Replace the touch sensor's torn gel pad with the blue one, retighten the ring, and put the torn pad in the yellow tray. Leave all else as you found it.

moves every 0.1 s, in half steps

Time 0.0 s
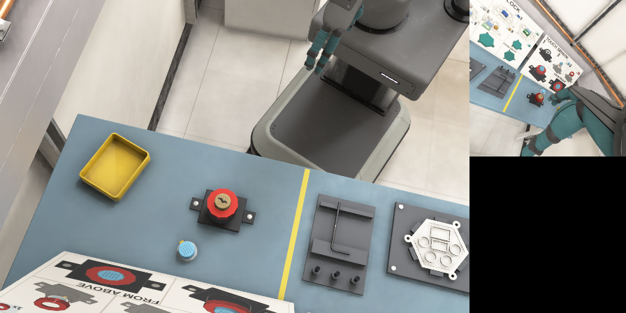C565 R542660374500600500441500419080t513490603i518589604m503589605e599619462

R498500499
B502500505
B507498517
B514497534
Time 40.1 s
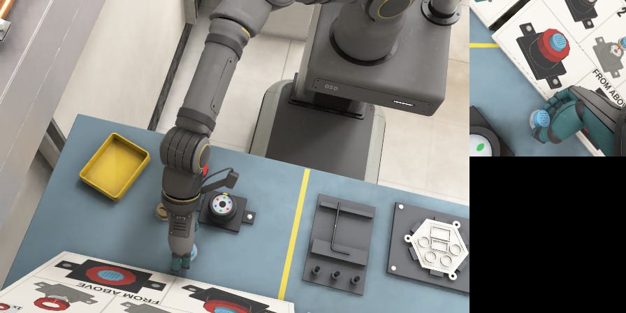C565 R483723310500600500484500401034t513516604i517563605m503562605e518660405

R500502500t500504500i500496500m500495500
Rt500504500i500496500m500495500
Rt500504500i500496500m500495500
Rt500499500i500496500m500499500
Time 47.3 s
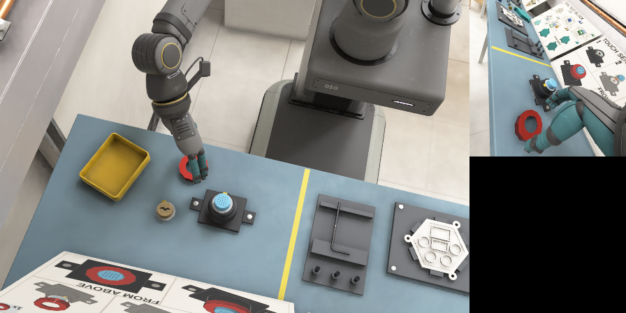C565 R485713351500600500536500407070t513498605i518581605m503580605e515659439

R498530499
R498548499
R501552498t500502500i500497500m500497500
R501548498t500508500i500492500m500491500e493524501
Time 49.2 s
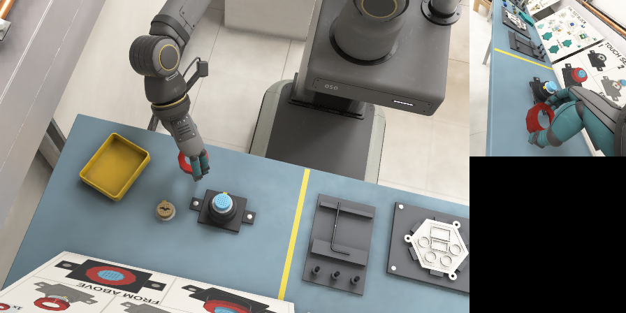C565 R486711349500600500544500410049t513507604i518569605m503569605e515660438

R541442439500428500500t500515499
R550468424502408501500t501522497i499486498m500492498
R555488417502402501500t502530495i499482497m500490498
R554500421500406500500t503535492i499478496m500488498
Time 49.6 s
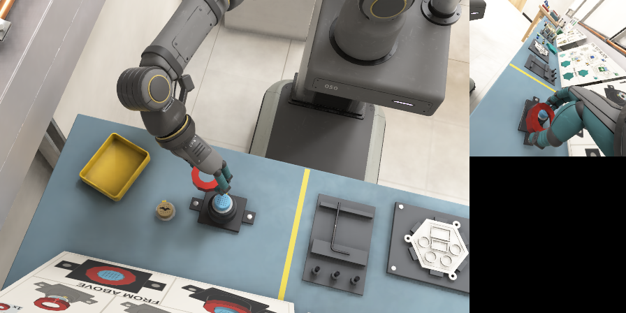C565 R494705337500600500582500443049t513507604i518569605m503568605e513663418

R545510436500424500500t503535492
R531522457500448500500m501487498
R517530477502470501500t503533493
R507530490t502530494i499481496m501488497
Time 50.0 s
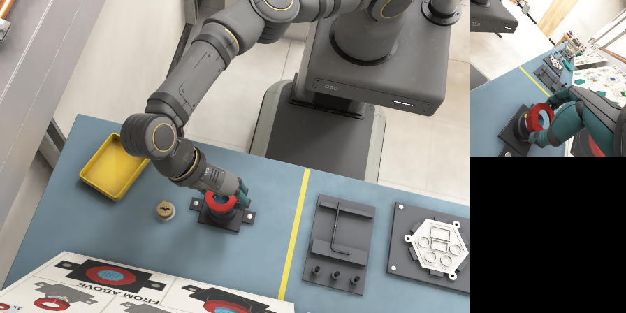C565 R499709329500600500595500470048t513507605i519568605m503568606e518668398

R502522496t502526495i499483497m500490497
R501512498t502523497i498486498m500491498
Rt502521497i498487498m500492498
Rt501520498i499488499m501493499
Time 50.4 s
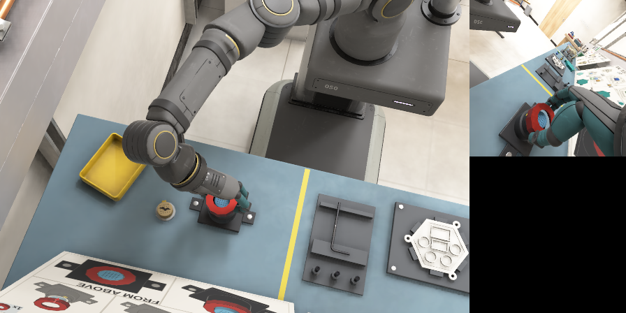C565 R499711329500600500596500471049t514507605i518569605m503568605e518669397

R500500500
Rt501523497i500486499m501492499
Rt501528495i499483497m500490498
R502502501t502534492i499479495m500488497
R504506502t502535492i499478495m500487497
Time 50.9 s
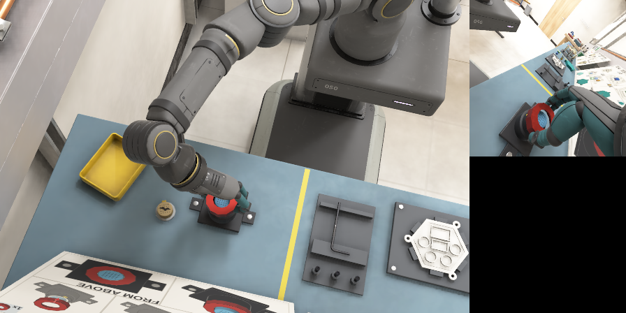C565 R499711329500600500596500471048t513507605i518568605m503568605e518669397

R502510501
R501512503t501532493i499480496m501488497
R500512500t501529494i499482497m501490497
R500514500t501526496i499484498m501491498
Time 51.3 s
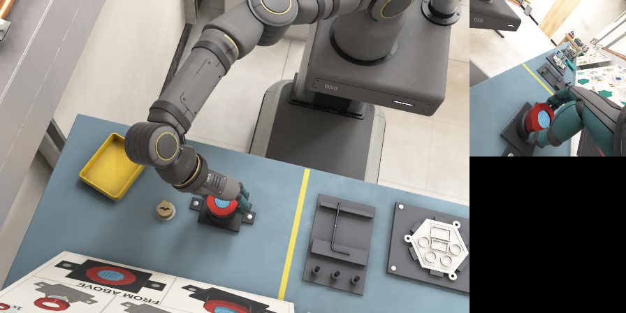C565 R500713329500600500596500471048t513507605i518568605m503568605e518670398

R500514500t501524496i499486498
R500514500t501522497i499487498m501492498
R500514500t501521497
Rt501522497
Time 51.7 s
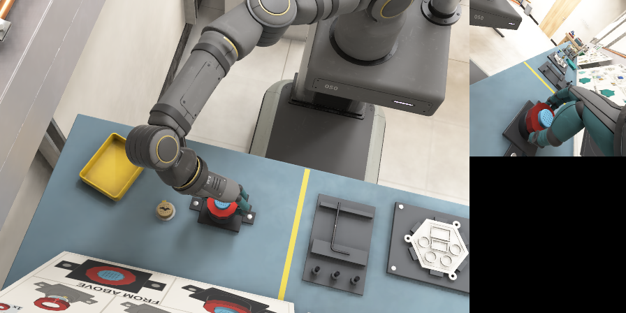C565 R500715329500600500596500471049t513507605i518569605m503569605e517671398

Rt501523497i499485498
Rt501526496i499484498m500490499
R500504500500500500500t501528495i499483497m500490498
R500500500t502529495i499482497
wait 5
R500500500500522500500
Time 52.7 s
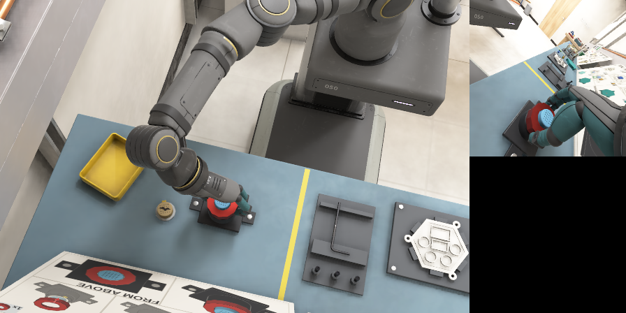C565 R500715329500600500596500471048t513507605i518568605m503568605e517671399

R498502499500550500500t502528495i498483497
R498502499500588500500
R498502499500616500500
R498502499500634500500e498424627
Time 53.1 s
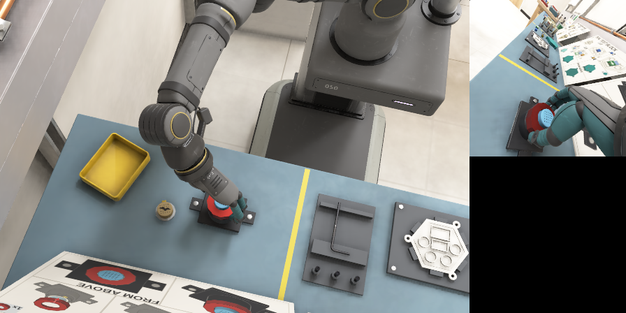C565 R500715329499600501570501429048t514507605i518568605m503568605e513665412

R498502499498642499500
R498502499498644499500t500527495
R500504500500642500500
R500506500500634500500
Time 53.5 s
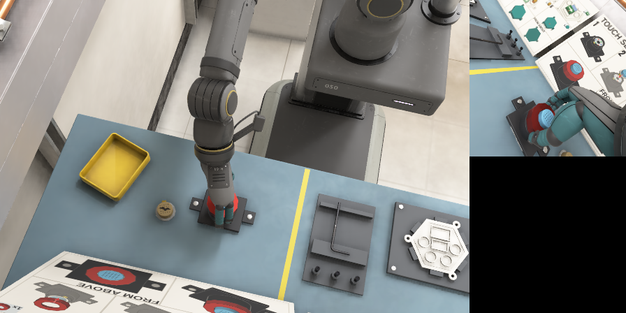C565 R500716329500600501496501400048t513507604i517568605m503568605e520646425

R499506502500622500500t500526496i500484498
R497506501499614502500
R497502503500608500500
R497500503499606502500e614466412
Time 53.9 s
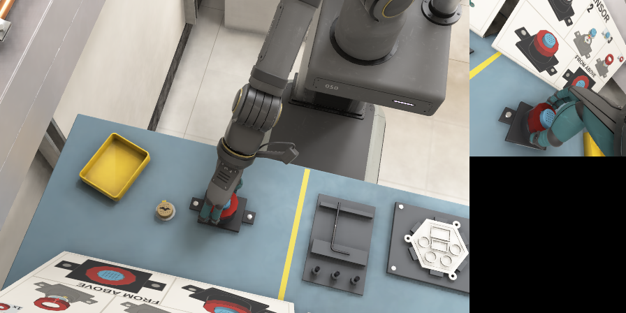C565 R500716329501600501436501423048t512508604i519569605m503569605e544627409

R497498503499612502500
R495500502499626502500
R496500500501636503500
R497500501501642503500t502526495i498482497m501488498
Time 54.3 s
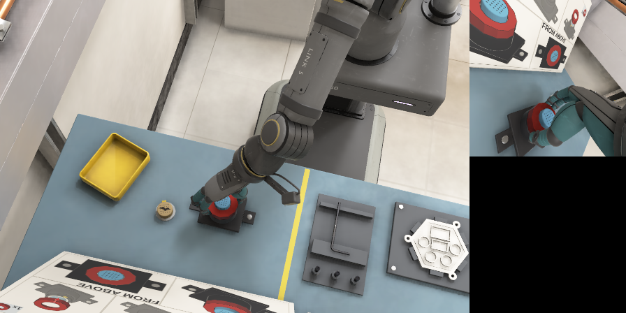C565 R499716329501600499401501484048t513508605i519568605m503569605e555627397

R499500502501644503500
R498500504501644503500e483578412
R501500503502644501500
R501500503503642499500
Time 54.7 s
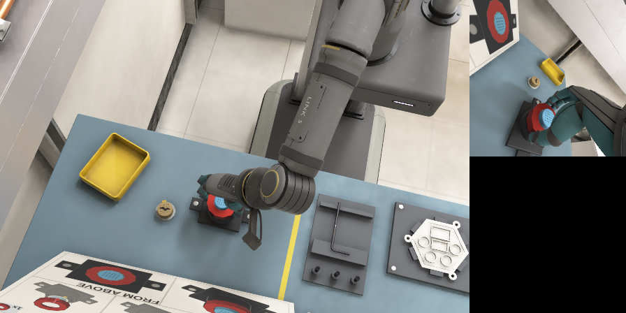C565 R499716329500600499422501563048t513507605i518568605m503568605e553638383

R504500502503622499500
R504500502503590499500t501525496i499485497m501491498
R504500500500552500500t500512499i499493499m500495499
R504502500t500499500i500499500m500499500
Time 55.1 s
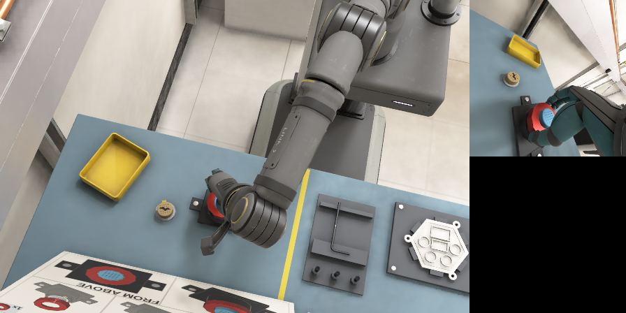C565 R499716329500600500463500593049t514507605i518569605m503569605e548654374

R504502500500494500500i500501500m500501500
R503502499500468500500t500498500i500501500m500501500
R501500498500432500500t499498500i499501500m500502500
R501500498500394500500t499497500i499502500m500503500e531402555
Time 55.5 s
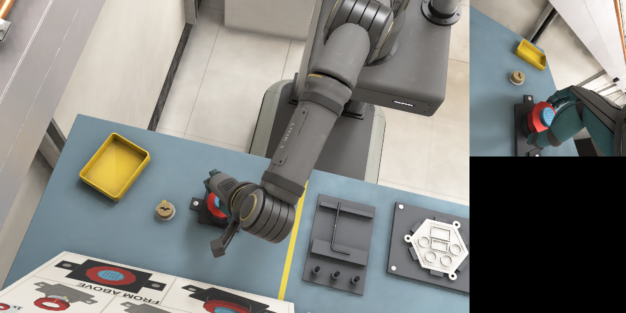C565 R499716329500600500450500587054t514505605i518571605m503571605e550650375

R500498500500364500500t499492500i500508500m500509500
R502498501500350500500t499494500i500510500m500510500
R502498501500346500500i500507500m500507500
R502498501500346500500i500502500m500502500
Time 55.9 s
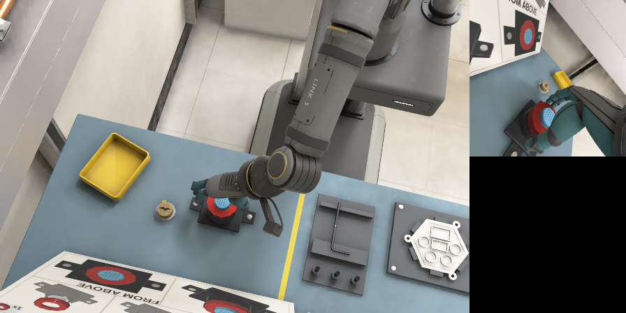C565 R499716329500600500401500513070t513498605i518581605m503581605e555633388

R502498501500352500500i500499500m500499500
R502498501500360500500t500501500
R501500503498370499500
R497502501498382499500e420502581
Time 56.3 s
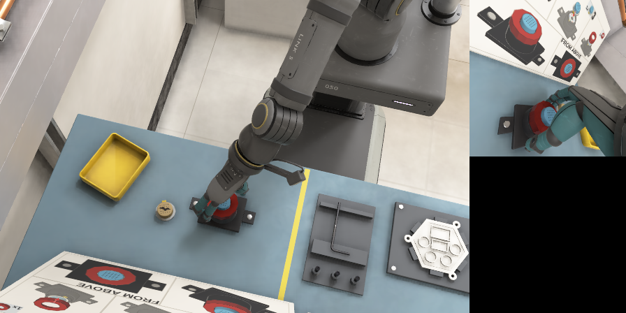C565 R500717329501600502422502437068t512499605i518580605m503580605e553626401

R496500500498390499500
R496500498498392499500
R496494498496378498500
R493488497494364498500
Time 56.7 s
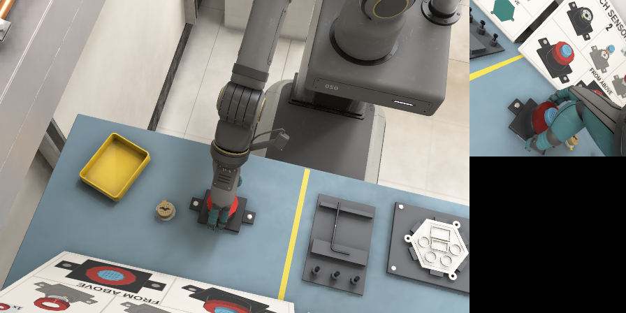C565 R501718329499600503478503403068t513499605i518580605m503580605e533633417

R489484500494352498500
R488488502495348496500
R493496501498346495500
R497502501500352496500
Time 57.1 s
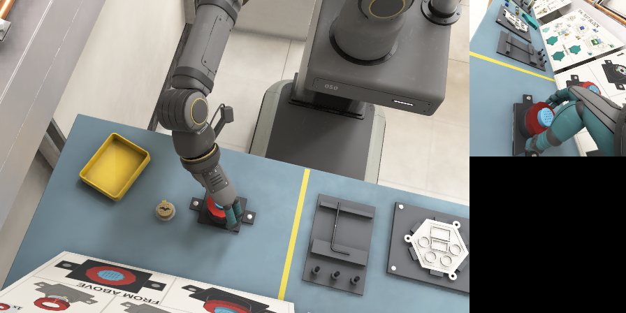C565 R499716329498600501551501414068t512499605i518580605m503580605e514659421

R499502502500364496500
R501502503502388496500t500504500i500496500m500496500
R503502503502428496500t500509500i500491500m500491500
R503502503503464499500t500512500i500488500m500488500
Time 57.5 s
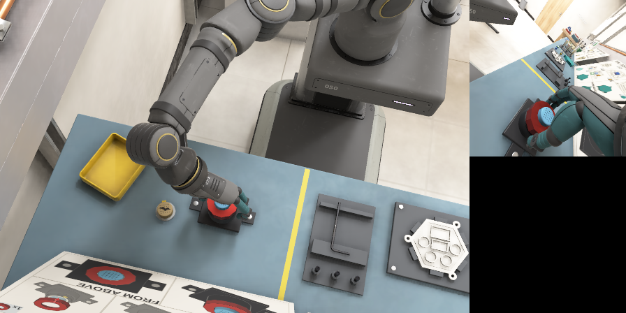C565 R499716329500600499595500468057t513504605i518574605m503574605e517669400

R501500503t500502500i500499500m500499500
Rt501512500i500493500m500497500
Rt502527495i499483498m501493498
Rt503541488i499474495m501486497
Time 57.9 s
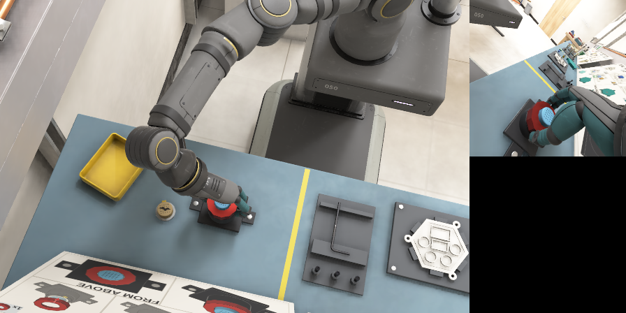C565 R499716329500600500596500471049t513509605i518571606m503571605e517670398

hold
Rt503540487i500471493m500485497
R502500501500524500500t503538488i500472494e483498534
R500500500500560500500t503535490i499476495m500487497
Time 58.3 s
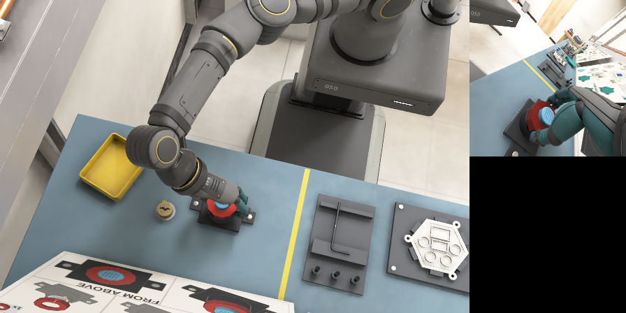C565 R499716329500600500595501468047t512510605i519570605m503569605e517670399

R500500500500598500500t503529493i498481497m501491498
R500500500498622499500t503522496i498485498m501493499
R502500501498634499500t502516498i499489499m501495500
R502500501498638499500t502513499i499491499m501497500
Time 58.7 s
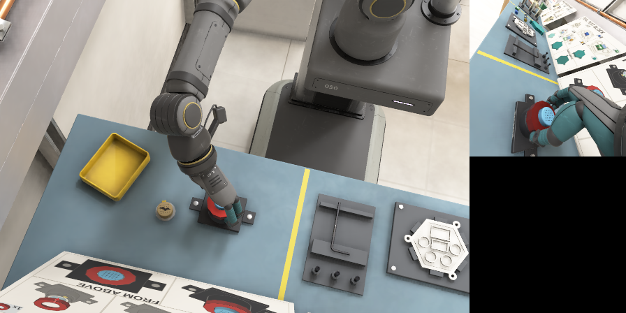C565 R499716329499600501551501414049t512508605i519570605m503569605e514661419

R502500501498638499500t502512499i498492500
R504502502498638499500t502515498i498491499
R504504502498632499500t503523496i499486498m500494499
R502504501498622499500t505533492i499479496m500490498
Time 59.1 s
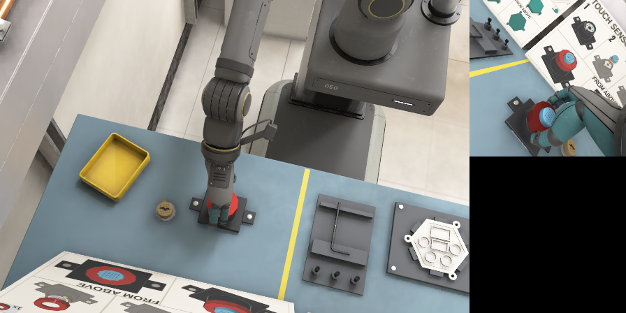C565 R499717329500600501475501403048t510509604i518570605m503570605e527638422

R500502500498614499500t506536491i499476496m501488498e643408400
R500498500498608499500t507535491i499477496m501488498
R500498500499606502500t507533492i499478496m501489498
R501498498499610502500t507528494i499480497m501490498
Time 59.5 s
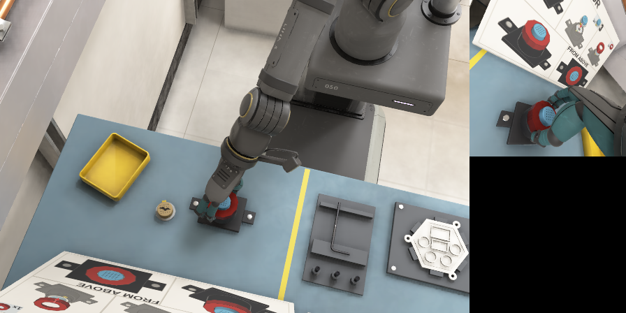C565 R499717329501600500429501430047t511510604i518571605m503570605e548626406

R499498497501620503500t506525496i499482498m500491499e551510431
R499498497501632503500t505522496i499484498m500492499
R499498497501638503500t504520497i499486499m500493499
R500498496501640503500t503519497i499487499m501495499
